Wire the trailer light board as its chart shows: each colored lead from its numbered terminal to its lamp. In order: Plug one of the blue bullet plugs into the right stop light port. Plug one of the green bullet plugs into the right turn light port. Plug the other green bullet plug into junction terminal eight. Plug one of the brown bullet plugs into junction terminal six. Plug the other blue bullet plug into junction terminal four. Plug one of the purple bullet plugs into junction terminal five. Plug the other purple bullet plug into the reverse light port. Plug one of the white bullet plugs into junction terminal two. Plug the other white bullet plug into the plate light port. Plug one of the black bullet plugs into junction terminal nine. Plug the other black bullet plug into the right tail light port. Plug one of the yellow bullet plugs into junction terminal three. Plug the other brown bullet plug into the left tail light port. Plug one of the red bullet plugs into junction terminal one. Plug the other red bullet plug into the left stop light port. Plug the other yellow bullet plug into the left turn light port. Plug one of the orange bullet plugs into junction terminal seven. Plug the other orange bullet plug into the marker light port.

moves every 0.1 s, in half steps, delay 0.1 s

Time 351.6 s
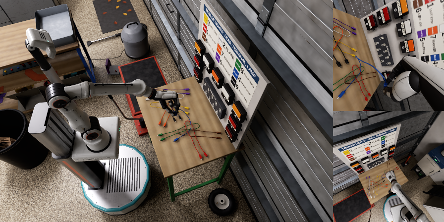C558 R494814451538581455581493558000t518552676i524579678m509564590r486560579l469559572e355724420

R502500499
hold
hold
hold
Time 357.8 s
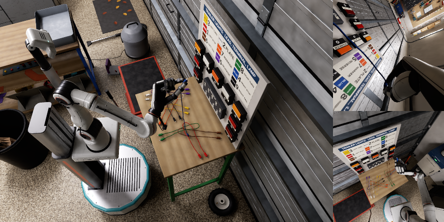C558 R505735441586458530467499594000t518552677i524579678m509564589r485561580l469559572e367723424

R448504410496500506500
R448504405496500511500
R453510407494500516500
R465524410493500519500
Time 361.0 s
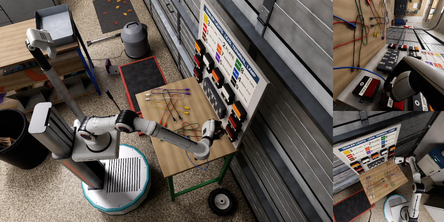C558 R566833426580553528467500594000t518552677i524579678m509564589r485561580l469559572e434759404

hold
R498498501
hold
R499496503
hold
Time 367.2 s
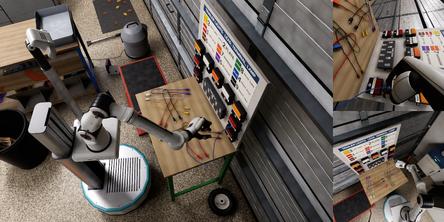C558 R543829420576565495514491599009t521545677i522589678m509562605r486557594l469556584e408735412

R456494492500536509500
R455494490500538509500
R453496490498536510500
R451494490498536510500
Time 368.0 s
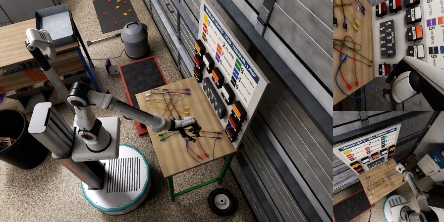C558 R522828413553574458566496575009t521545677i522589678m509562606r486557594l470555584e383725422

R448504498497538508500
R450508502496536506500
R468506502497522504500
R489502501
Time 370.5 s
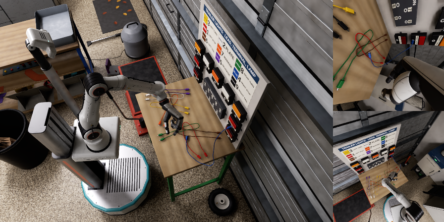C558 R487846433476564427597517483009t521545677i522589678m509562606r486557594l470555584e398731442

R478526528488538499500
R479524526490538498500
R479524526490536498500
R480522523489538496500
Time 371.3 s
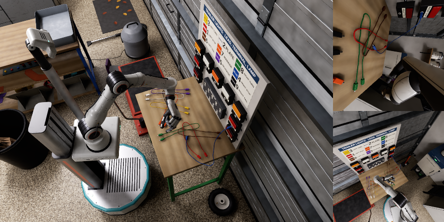C558 R476857446441556442572506431009t521545677i522589678m509562606r486557594l470555584e419750459

R480540519491528500500
R484550512492524502500
R488554508493518503500
R495552503495510504500
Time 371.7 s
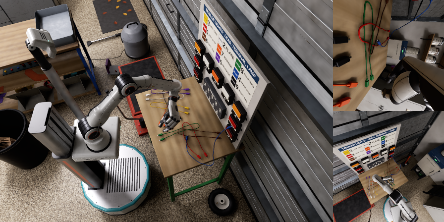C558 R472866451430553452556500417009t521545677i522589678m509562606r486557594l470555584e428762463

R497540499
R498522496501500502500
hold
hold
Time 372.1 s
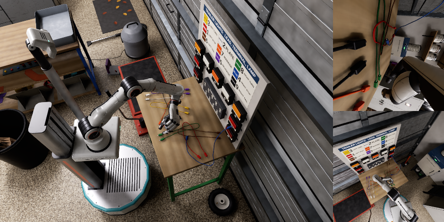C558 R471875451426550454552499415009t521545677i522589678m509562606r486557594l470555584e432770466

hold
hold
hold
R496498497
hold
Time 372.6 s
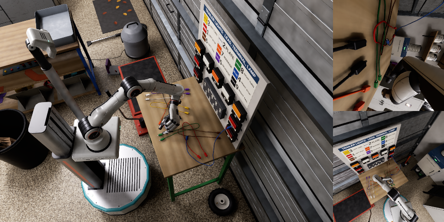C558 R471875451426550454553500415009t521545677i522589678m509562606r486557594l470555584e432770466

hold
hold
R492512497
R485524496502498499500
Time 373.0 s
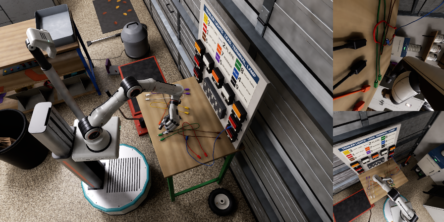C558 R471875451426550454553500415009t521545677i522589678m509562606r486557594l470555584e432769466

R483530497
R488526497500498500500
R492524497
R495520498
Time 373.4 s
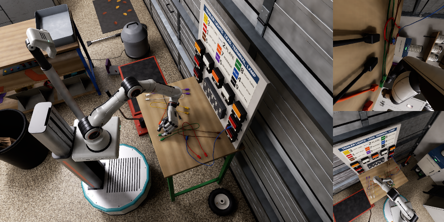C558 R468881451427549453554500416009t521545677i522589678m509562606r486557594l470555584e432771467

R497514499
R499508498
R499502498501500497500
hold
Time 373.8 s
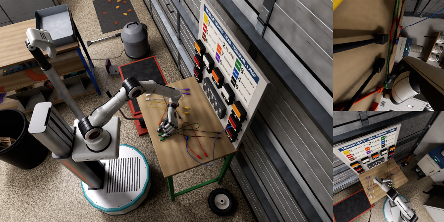C558 R468884451427550453554500416009t521545677i522589678m509562606r486557594l470555584e433774468

hold
R497500499t500503500i500497500
R499502498t500506500i500495500
R499502498i500495500
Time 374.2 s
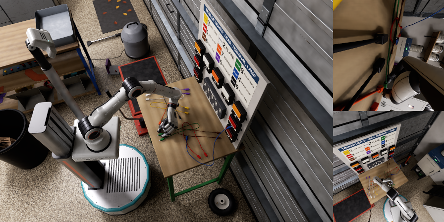C558 R468885451427550453554500416007t521546677i522587678m509562606r486557594l470555584e433773468

Rt500505500i500495500
Rt500505500i501495500
Rt501504499i501496499
Rt501511496i502489496m500500496r500501497l500501498
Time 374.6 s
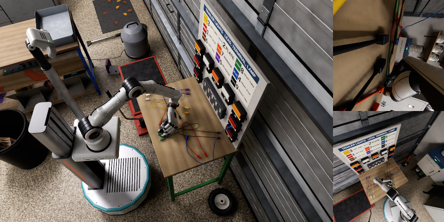C558 R468885451427550453554500416000t521551677i522583679m509562606r486557594l470555584e433774468

Rt502518493i503482493m500499495r500500496l501501496
Rt502521492i503480492r500500496
Rt503521493m500500495r500500496l501501496
R497496499m500500495r500500496l501501497
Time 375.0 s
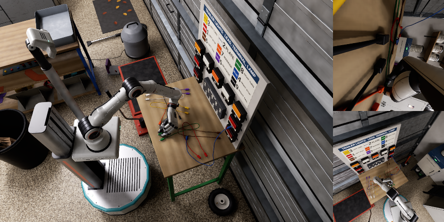C558 R468885451427550453554500416000t520552676i523581678m509562601r486557590l470556581e433774468

R496480497r500501496l501501497
R498462496502498499500m500500496r500501496l500501497
R502440495507494497500m500500496r500501496l500501497
R504424494511490495500
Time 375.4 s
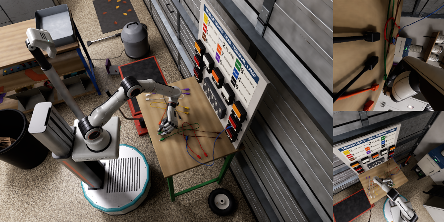C558 R468880451428551453555500416000t520552676i523580677m509562595r486558585l470558576e432770467

R507418492514482498500m500500496r500501496l500501497
R512418492518474500500
R512426492520468499500t504521493m500501497r500502497l500501498
R511436490520468499500
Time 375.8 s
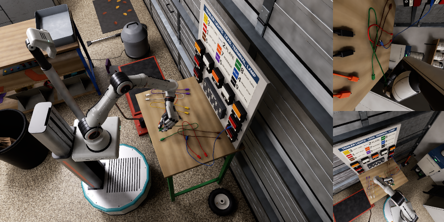C558 R471863449437559449567509426000t520552676i523580677m510562591r486558581l469559573e422753461

R511444490520468499500m500501498r499502499
R512448492519468498500
R512448492518468496500
R511448490518468496500
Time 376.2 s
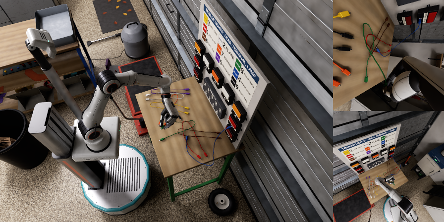C558 R475851447450567444583518447000t520552676i523580677m510564589r486560580l469560573e408739452

R511448490517468494500
R512446492518468491500
R512444492519466489500
R512444492516468488500
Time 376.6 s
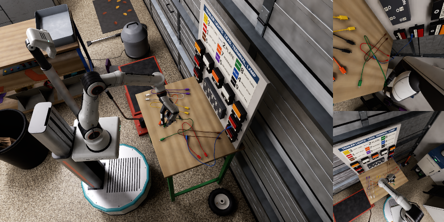C558 R479841446468576443594519472000t521552676i523580677m510564589r486560580l469560573e394730442

R512446492516468488500
R514446493515468486500
R517444494515470484500
R516444497514470482500t505521493i503482494r500501499
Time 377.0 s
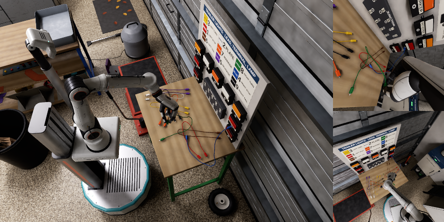C558 R483829445489584447599512498000t521552676i523580677m510564589r486560580l469560573e377724431

R518444496511468481500
R518444496510470480500
R521444497507470479500
R521444499507470479500
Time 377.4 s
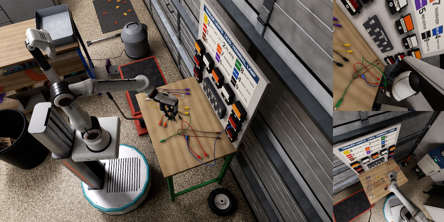C558 R489817445513588454597497522000t521552676i523581678m510564589r486561579l469560573e362723423

R522444500505470478500
R524442499502470477500
R522444500501470475500
R522448500500474478500
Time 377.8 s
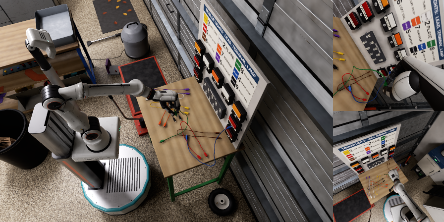C558 R495805446538584462588481544000t521552676i523581678m510564589r486561579l469560573e351725419

R513468498500484487500
hold
R499498498501500497500
hold
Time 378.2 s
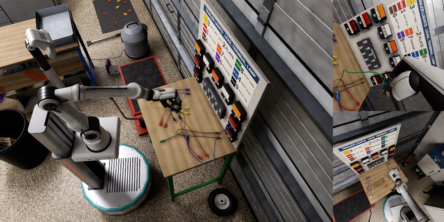C558 R498799446548581466581474552000t521552676i523581678m510564589r486561579l469560573e346726419

R499498498
R501496497499498498500
R509476500497488490500
R516454501497478479500
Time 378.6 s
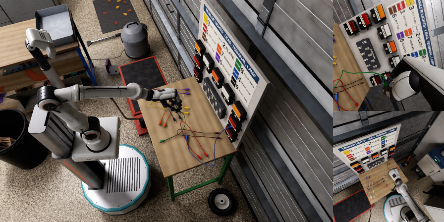C558 R499798446550580466580472554000t521552676i523581678m510564589r486561579l469560573e346726419

R518444500497474475500
R516446501494474474500
R513444500493474472500
R512444501492476470500
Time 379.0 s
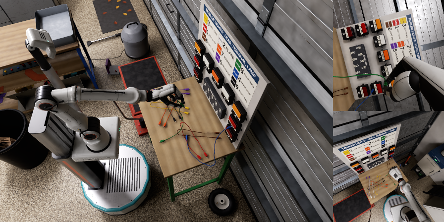C558 R504786448570567475562462569000t521552676i523581678m510564589r486561579l469560573e342727420

R509444500491476471500
R509444500489478472500
R507446501489478472500
R504446500490478469500
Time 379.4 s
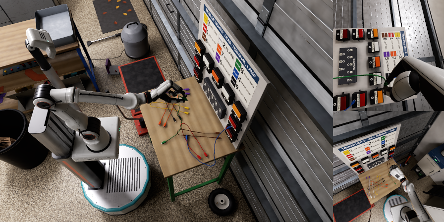C558 R507772449586548484539457581000t521552676i523581678m510564589r486561579l469560573e340727422

R500448500490480469500
R498448501488482470500
R498450501486482471500
R496452502487482469500
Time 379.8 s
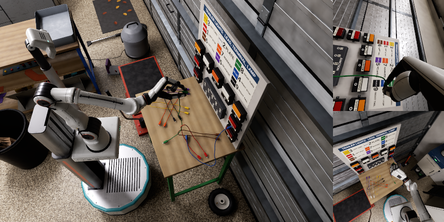C558 R507760450596527494517459590000t521552676i523581678m510564589r486561579l469560573e340727425

R494452501487482469500
R493452499485484469500
R491454500485484469500
R490454503487484469500
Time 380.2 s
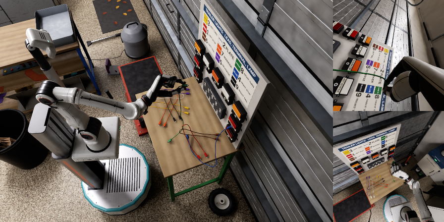C558 R506748451600503505496468595000t521552676i523581678m510564589r486561579l469560573e343726427

R490454503487484469500
R489454501485486469500
R491452500485486469500
R494448501487488469500
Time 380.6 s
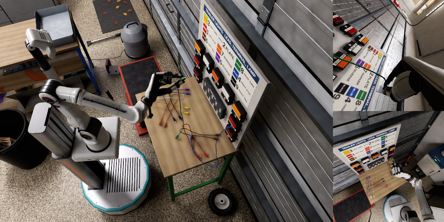C558 R503737452597482518479481596000t521552676i523581678m510564589r486561579l469560573e348725428

R499444503488488470500
R504444503490490474500
R510442502493494477500
R512444501496496482500
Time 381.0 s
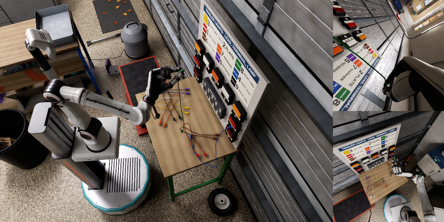C558 R502724453589464527469496595000t521552676i523581678m510564589r486561579l469560573e354724427

R512452501497496488500
R509462500498498492500
R506478499
hold
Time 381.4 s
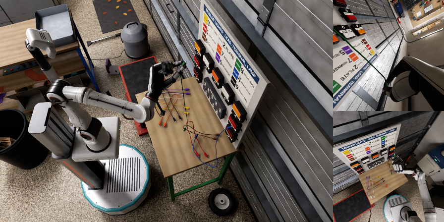C558 R505714454585458530467501594000t521552676i523581678m510564589r486561579l469560573e358724426

hold
hold
hold
hold
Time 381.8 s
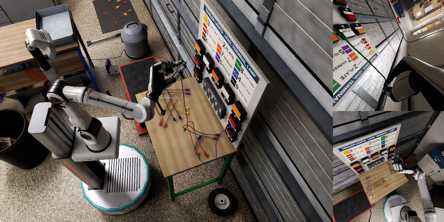C558 R505714454585457530467500594000t521552676i523581678m510564589r486561579l469560573e359724426

hold
hold
hold
hold
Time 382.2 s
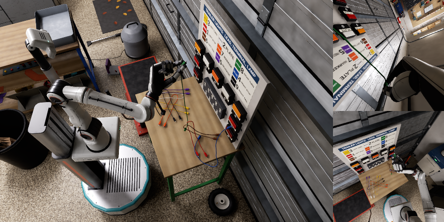C558 R505714454585457530467500594000t521552676i523581678m510564589r486561579l469560573e359724426

hold
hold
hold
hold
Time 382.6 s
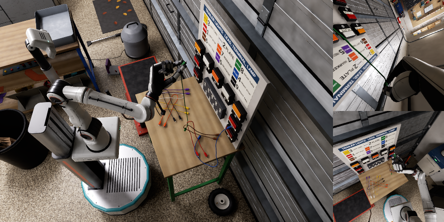C558 R505714454585457530467500594000t521552676i523581678m510564589r486561579l469560573e359724426

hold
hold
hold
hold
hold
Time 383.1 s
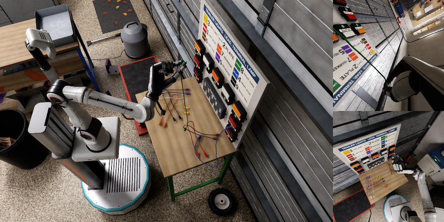C558 R505714454585457530467500594000t522552676i523581678m510564589r486561579l469560573e359724426

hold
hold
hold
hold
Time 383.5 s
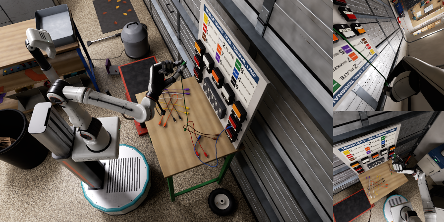C558 R505714454585457530467500594000t522552676i523581678m510564589r486561579l469560573e359724426

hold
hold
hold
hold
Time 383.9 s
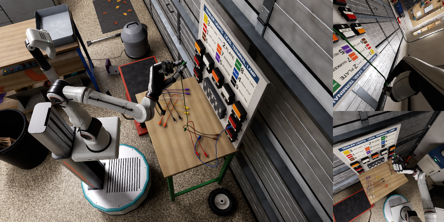C558 R505714454585457530467500594000t522552676i523581678m510564589r486561579l469560573e359724426

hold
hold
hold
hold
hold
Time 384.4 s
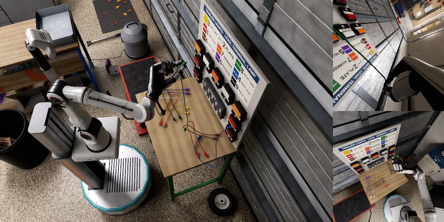C558 R505714454585457530467500594000t522552676i523581678m510564589r486561579l469560573e359724426

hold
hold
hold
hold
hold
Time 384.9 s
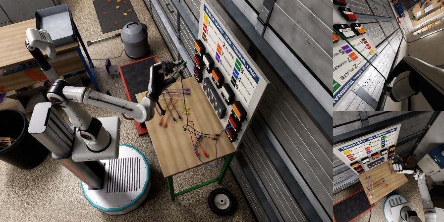C558 R505714454585457530467500594000t522552676i523581678m510564589r486561579l469560573e359724426

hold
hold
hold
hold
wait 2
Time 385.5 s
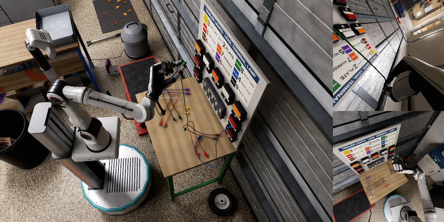C558 R505714454585457530467500594000t522552676i523581678m510564589r486561579l469560573e359724426

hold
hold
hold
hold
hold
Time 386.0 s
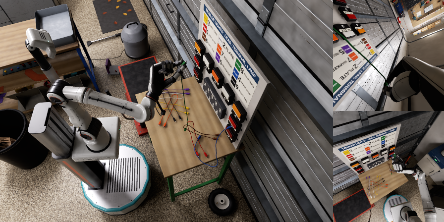C558 R505714454585457530467500594000t522552676i523581678m510564589r486561579l469560573e359724426

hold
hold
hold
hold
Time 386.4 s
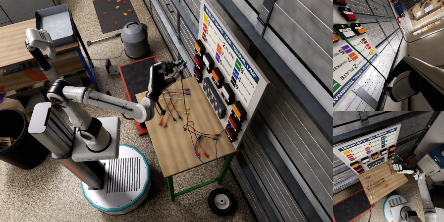C558 R505714454585457530467500594000t522552676i523581678m510564589r486561579l469560573e359724426

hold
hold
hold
Rt505521492
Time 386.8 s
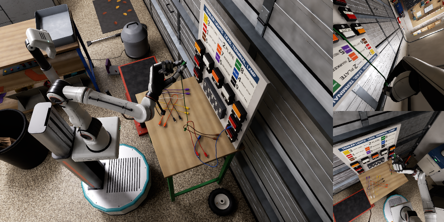C558 R505714454585457530467500594000t522552676i523581678m510564589r486561579l469560573e359724426

hold
hold
hold
hold
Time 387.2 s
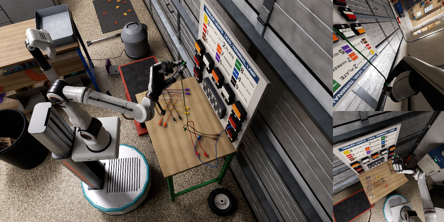C558 R505714454585457530467500594000t522553676i523581678m510564589r486561579l469560573e359724426

hold
hold
hold
hold
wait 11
